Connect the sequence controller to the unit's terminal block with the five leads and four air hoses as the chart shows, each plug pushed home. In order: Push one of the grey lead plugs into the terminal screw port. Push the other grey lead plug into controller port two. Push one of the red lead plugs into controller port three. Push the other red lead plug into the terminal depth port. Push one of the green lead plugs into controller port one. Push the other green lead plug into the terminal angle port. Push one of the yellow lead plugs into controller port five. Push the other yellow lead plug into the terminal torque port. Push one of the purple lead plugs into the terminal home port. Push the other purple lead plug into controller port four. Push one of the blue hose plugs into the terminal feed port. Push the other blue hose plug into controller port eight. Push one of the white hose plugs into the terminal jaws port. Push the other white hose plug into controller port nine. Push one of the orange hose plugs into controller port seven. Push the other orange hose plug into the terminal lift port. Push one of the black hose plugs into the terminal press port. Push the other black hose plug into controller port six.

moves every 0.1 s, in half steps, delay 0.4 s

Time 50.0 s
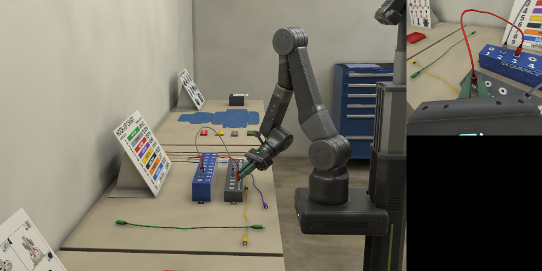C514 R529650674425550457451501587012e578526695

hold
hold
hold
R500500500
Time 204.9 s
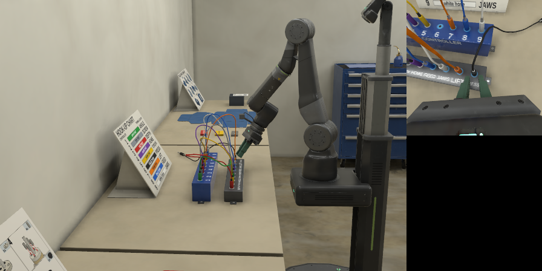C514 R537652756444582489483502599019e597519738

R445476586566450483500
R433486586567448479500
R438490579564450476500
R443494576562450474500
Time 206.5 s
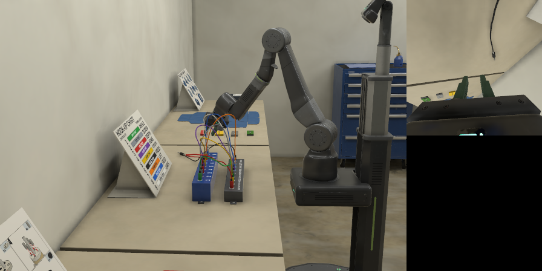C514 R500642809464574557407479468027e575528749

R448548505511480495500
R476528503
R492510500
hold
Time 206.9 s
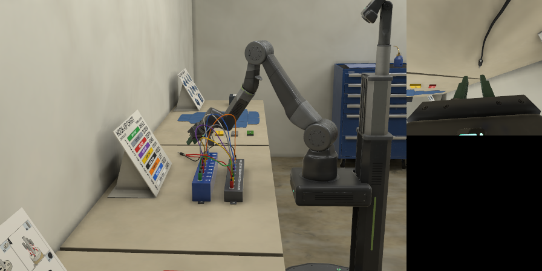C514 R478655813452566558421497438027e559541761

hold
R491514506500504500500
R481526515500508500500
R479532517500508500500
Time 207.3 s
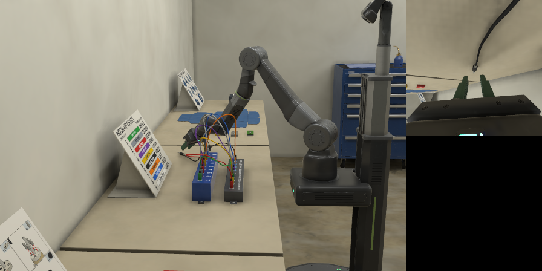C514 R474660813449564557425500434027e553547764

R485526514500506500500
R492522510500504500500
R497520505
R500512500
hold
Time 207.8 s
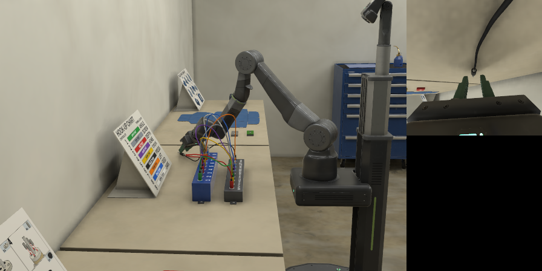C514 R470665816452565559422500437027e548552765

hold
R500500498500500500472
hold
hold
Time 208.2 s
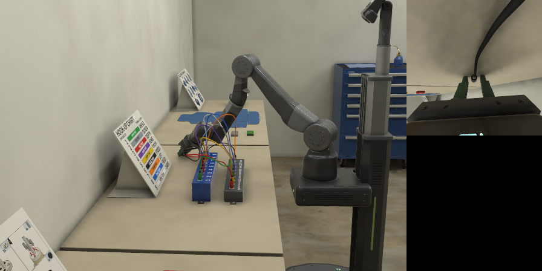C514 R469669818453565560421500438028e545556767

hold
R502500500
hold
hold
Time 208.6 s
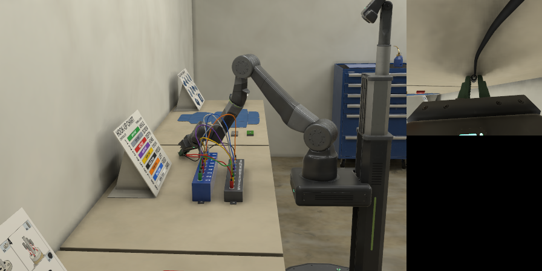C514 R469669817453564560421500438013e545556767

R502478500
R502454502500500498500
R501436504499502494500
R500434508498506490500
R502434508497508488500
R505432505495510489500
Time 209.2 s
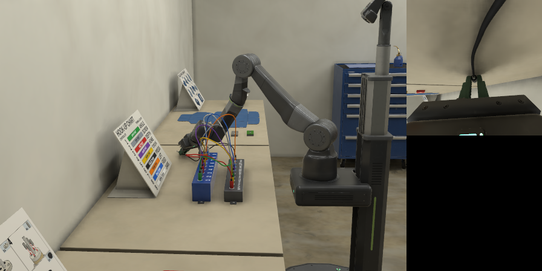C514 R469666818453565560421500438012e546555766

R512428499493512487500
R519426492490514484500
R531416475485518477500
R542404458477520472500
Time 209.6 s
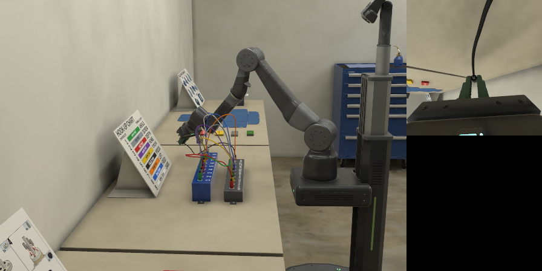C514 R469653819460569560419504441012e550548759

R551402435473520469500
R556406420468518468500
R557414407467512470500
R556418402467508472500
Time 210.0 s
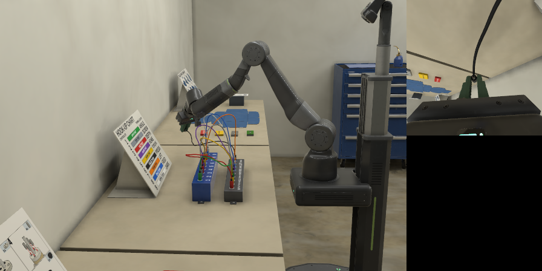C514 R473636817476579557414510450012e554541750

R553424396470506476500
R550430393471504480500
R547434387471500482500
R542438382472496484500
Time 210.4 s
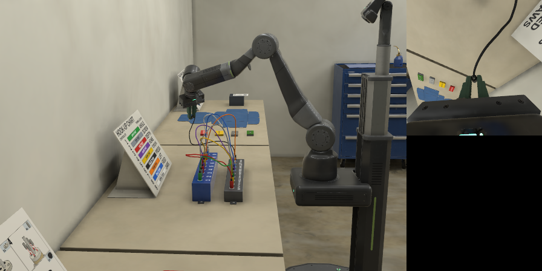C514 R484617800498592539412517455012e563533742

R533446378475492487500
R525456374475488489500
R512470368473482490500
R496486370473476490500
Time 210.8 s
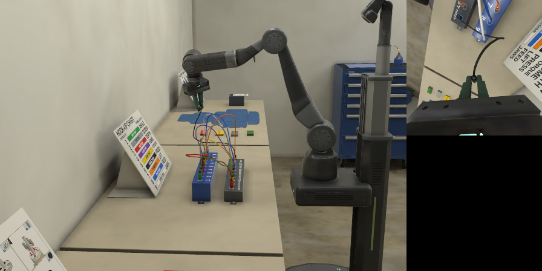C514 R494603777511597520415520452012e571527736

R474522383473468488500
R458554403471462488500
R450586433472462486500
R452604459474464483500
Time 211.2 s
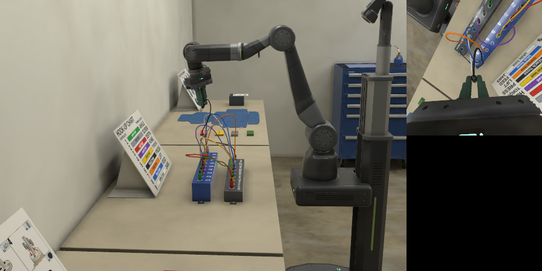C514 R497595750517598503422516439012e577525729

R463616481474466477500
R480618494473470471500
R510610498474476465500
R536592496475482462500
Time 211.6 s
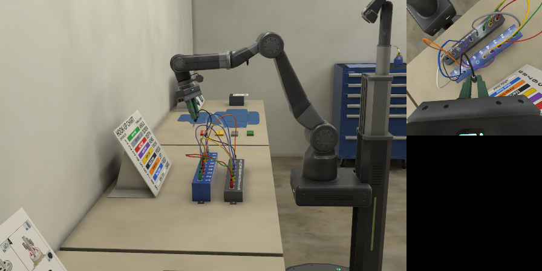C514 R488608731528595490443508418012e565531725

R549560489484490473500
R550534485493496487500
R548516483497498497500
R542510487
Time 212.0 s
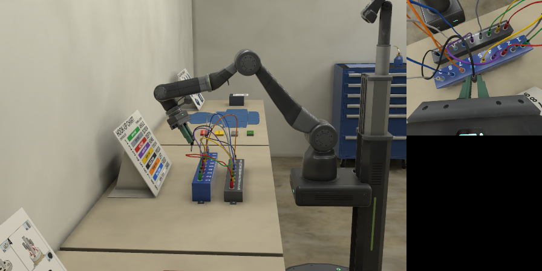C514 R486632730552583480462502407012e543547726

R525506492
hold
hold
hold
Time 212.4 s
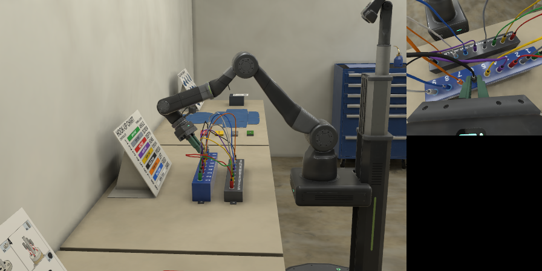C514 R496639727561576478466500406012e541550726

hold
hold
hold
R502498502
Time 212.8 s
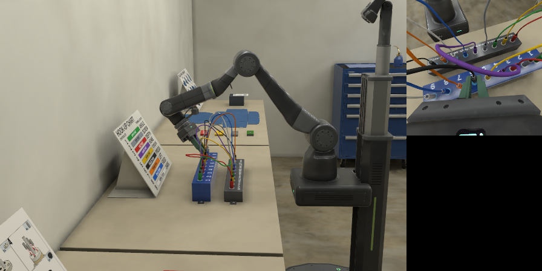C514 R498640726561576478466500406012e542548725

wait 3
R502504500502500500500
R502510500
R502518500
R502522502
R500526502
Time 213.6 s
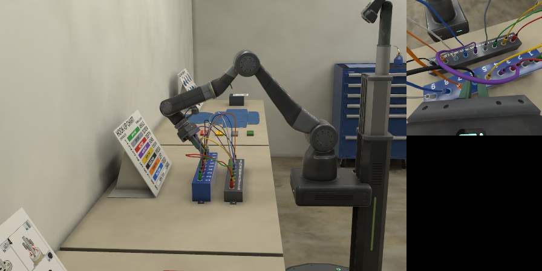C514 R498640726560576478466500406012e542548725

R500528502
R502530502
R502532500
R502524500
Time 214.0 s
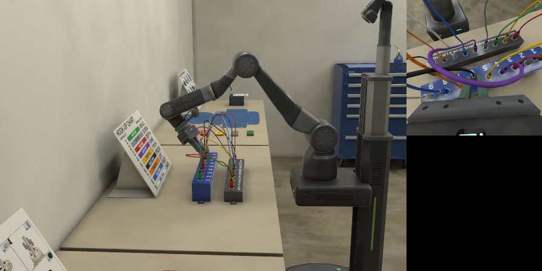C514 R498644726561576478466501406012e541550725

hold
R502504500
R500498500
R500496502
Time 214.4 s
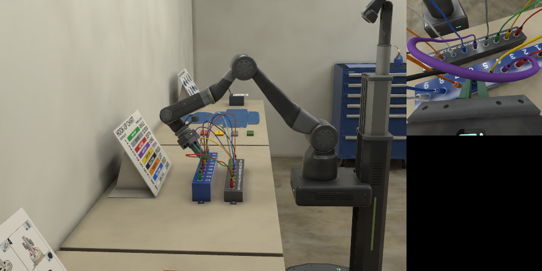C514 R498648726561576478465500406012e538552725

hold
hold
R500496500502500500515
R500496500502500500508
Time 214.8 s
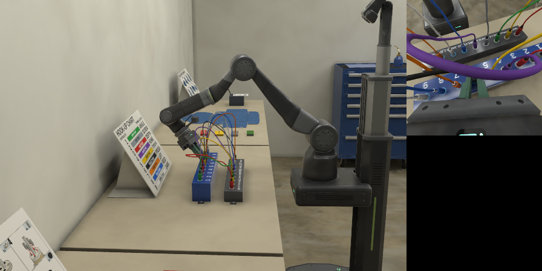C514 R498649726561576478466501406012e538552725

hold
hold
R502498502
hold
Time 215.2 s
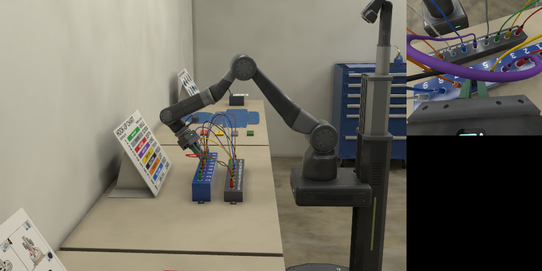C514 R498649726561576478465501406012e539552725

hold
hold
R493490504500500502500
R475476510501500504500
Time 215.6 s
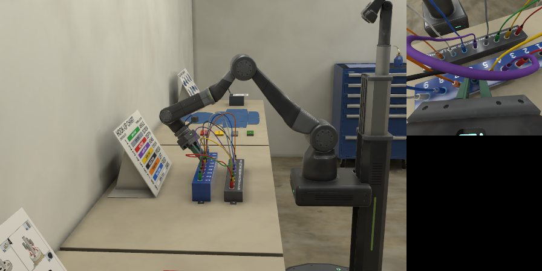C514 R498648726561576479466501406020e539552725

R464456514502500510500
R462436514505500515500
R452428515510500525500
R426434518511500530500
R400452522511500532540
